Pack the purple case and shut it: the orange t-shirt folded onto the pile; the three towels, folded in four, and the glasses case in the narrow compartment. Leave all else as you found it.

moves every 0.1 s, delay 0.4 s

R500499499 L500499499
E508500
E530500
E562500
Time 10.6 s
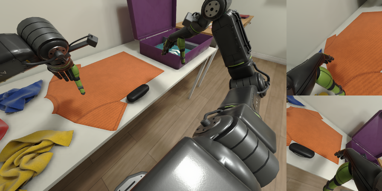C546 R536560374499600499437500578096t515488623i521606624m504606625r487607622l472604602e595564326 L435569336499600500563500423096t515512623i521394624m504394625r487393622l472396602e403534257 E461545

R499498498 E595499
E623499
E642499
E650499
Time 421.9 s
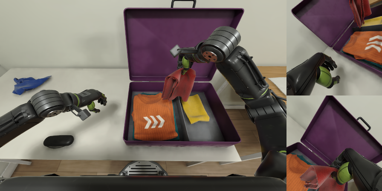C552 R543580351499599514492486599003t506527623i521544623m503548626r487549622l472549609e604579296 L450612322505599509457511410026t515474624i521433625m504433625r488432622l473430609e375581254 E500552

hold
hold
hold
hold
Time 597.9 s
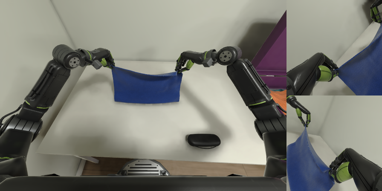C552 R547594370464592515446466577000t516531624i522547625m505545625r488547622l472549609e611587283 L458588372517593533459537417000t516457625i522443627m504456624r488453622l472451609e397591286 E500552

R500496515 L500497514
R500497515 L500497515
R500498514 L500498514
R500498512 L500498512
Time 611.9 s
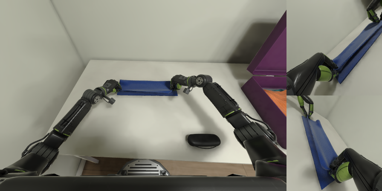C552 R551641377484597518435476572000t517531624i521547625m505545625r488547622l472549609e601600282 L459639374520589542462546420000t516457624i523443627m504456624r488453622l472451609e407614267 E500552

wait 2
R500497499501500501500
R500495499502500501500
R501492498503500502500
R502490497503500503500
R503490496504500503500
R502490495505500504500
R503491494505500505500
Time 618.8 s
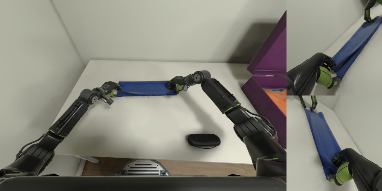C552 R553642373496600504434495575041t515519624i521574625m504575625r487575621l473577609e601597285 L457640369517593534461538416028t515474624i521431626m504431627r487432622l472430609e404613266 E500552

R500483498500497500500 L492486490497500501500t500499500i500501500
R500482499501497500500 L492484491497500502500t500498500
R499481500500497500500 L493482492497500502500m500501500
R498481500500497500500 L494481493497500501500
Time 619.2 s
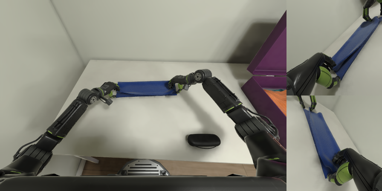C552 R553640372496600504433495574041t515519624i521574625m504575625r487575621l473577609e602596285 L456639367516593532460536416028t515475624i521432626m504432626r487432622l472430609e402612265 E500552

R498482501500496500500 L494480495497500501500t500499500i500501499
R498484501500497500500 L495481497497500501500
R498488501500498500500 L496484498498500501500
R498491500500498500500 L497488499
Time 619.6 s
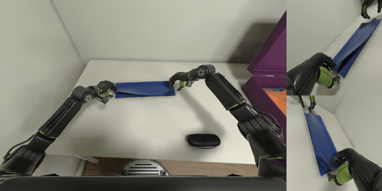C552 R553633372496600504430495571041t515519624i521574625m504575625r487575621l473577609e603594287 L452633363513595528459531414027t515475625i521432626m504432625r487432622l472430609e398609264 E500552

R499495499 L499493499499500501500
L500497499
hold
hold
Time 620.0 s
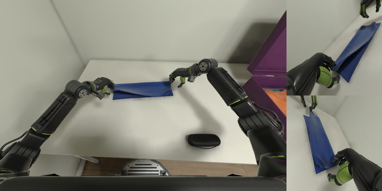C552 R553627373496600504427495568041t515519624i521574625m504575625r487575621l473577609e602591289 L450626361512596524459527413026t515474625i521433625m504433625r487432622l472430609e395605266 E500552

hold
hold
L500499499
hold
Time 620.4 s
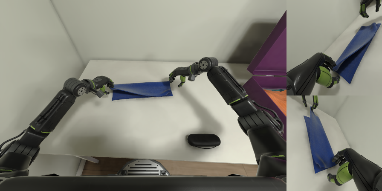C552 R552625373496600503426495567041t515519624i521574625m504575625r487575621l473577609e602591289 L450624361511597523459525412026t515474625i521433625m504433625r487432622l472430609e395604267 E500552

Li499500500
Lm500499500
L500501498i500500501
L501504496
L501507494499500500500
L501509493
L501510493498500501500
L501511494i500501499
L501512494498500501500
L502513494498500501500
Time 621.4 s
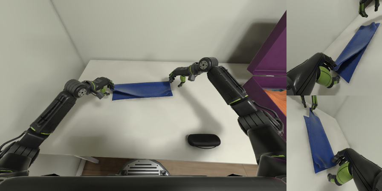C552 R552625373496600503426495567041t515519624i521574625m504575625r487575621l473577609e602591289 L450626360511597522459525412027t515474625i521432626m504432625r487432622l472430609e395605266 E500552

L502512495497500501500m500500501
L501512497497500502500
L501511498497500502500
L501510498497500502500
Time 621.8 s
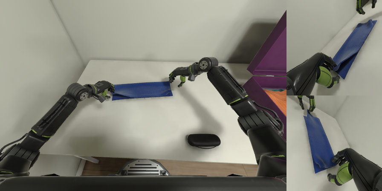C552 R552625373496600503426495567041t515519624i521574625m504575625r487575621l473577609e602591289 L450630358510597521459523412026t515474625i521433626m504432625r487432622l472430609e395606264 E500552

L500507498497500501500
L500505499
L500503499499500500500
Lm500500499
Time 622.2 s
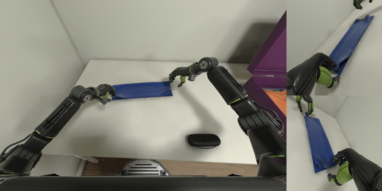C552 R552625373496600504426495567041t515519624i521574625m504575625r487575621l473577609e602591289 L451637356507599516458517411026t515474625i521433625m504433626r487432622l472430609e397607264 E500552

Li499500500
hold
Lt500506500i499494500m500494500r500494500l500494500
Lt500518500i500480500m501481500r500488500l500483500
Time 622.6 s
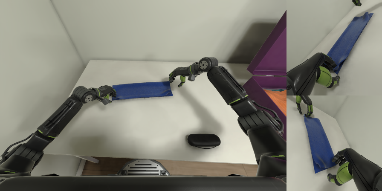C552 R552625373496600504426495567041t515519624i521574625m504575625r487575621l473577609e602591289 L451640356506599513458514410026t515474625i521433625m504433626r487432622l472430609e397608265 E500552

L500499498t500523500i500470499m501474500r500481500l499478499
L499499497i500472497m501473497l500484498
L499498497i500480497m501481497r500487499
L499498497
L499499497i499497499m501497499
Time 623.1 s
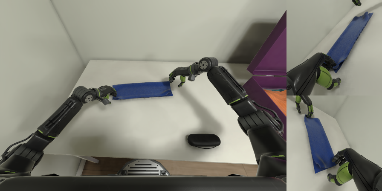C552 R552625373496600504426495567041t515519624i521574625m504575625r487575621l473577609e602591289 L451640356506599512458514410040t515480625i520426626m504425625r487426622l472423610e397608265 E500552

L499499497i499503501m500502501r500499500
L499499497i499506501m500505501
L499499496i500507502m500507502
L499499496i500507501m500507502
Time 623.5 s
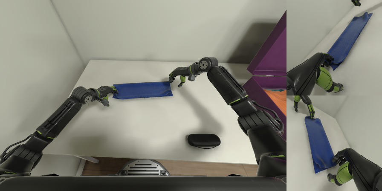C552 R552625373496600504426495567041t515519624i521574625m504575625r487575621l473577609e602591289 L451640355506599512458514410086t515498625i521396623m504396623r487409621l472409608e397608264 E500552

L499499497i500507501m500506501
L499499497i500506501m500505501
L499499497m501504501
L499499497i500503501
